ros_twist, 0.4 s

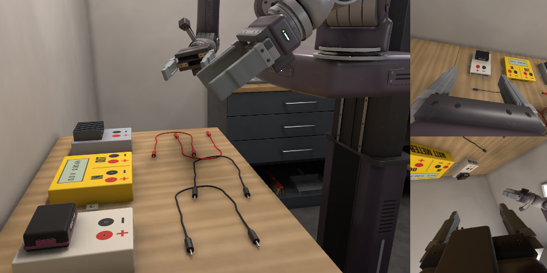R 333 -72 1109, 44 86 -25, -84 49 22, 94. L 349 300 1137, 80 -1 -60, -3 -100 -1, 94. Base. Camera 467 794 1215, -20 -93 -30, -98 21 0

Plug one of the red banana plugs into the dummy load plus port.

right_twist: {linear: {x: -0.011, y: -0.030, z: -0.062}, angular: {x: -0.27, y: 0.03, z: 0.17}}
right_gripper: {position: 0.066}
left_twist: {linear: {x: 0.000, y: 0.000, z: 0.000}, angular: {x: 0.00, y: 0.00, z: 0.00}}
left_gripper: {position: 0.094}
cmd_vel: {linear: {x: 0.000, y: 0.000}, angular: {z: 0.000}}
